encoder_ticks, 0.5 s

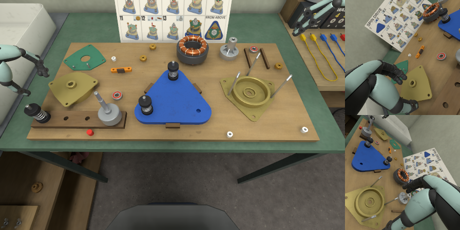R joints 137 101 -112 107 148 -69 -12, 497 -303 1026, 0 0 -100, 58 81 0, 81, tips 13 -10 103, 18 89 104, 3 90 105. L joints 126 114 -106 135 99 -60 53, 449 312 953, 1 -1 -100, -97 25 -1, 44, tips 13 -11 104, 20 -68 105, 5 -68 105. Torso joints 148. Base. Head 0 46. Camera 201 0 1240, 49 0 -87, 0 -100 0
3606,3199,777,3265,3731,1265,1915,81,13,-10,103,18,89,104,3,90,105,3480,3348,837,3584,3176,1361,2647,44,13,-11,104,20,-68,105,5,-68,105,148,0,0,2048,2048,2569

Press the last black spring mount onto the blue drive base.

3606,3197,777,3263,3731,1265,1914,81,13,-10,103,18,89,104,3,90,105,3477,3460,738,3599,3105,1403,2574,44,13,-11,104,20,-68,105,5,-68,105,148,0,0,2048,2048,2569
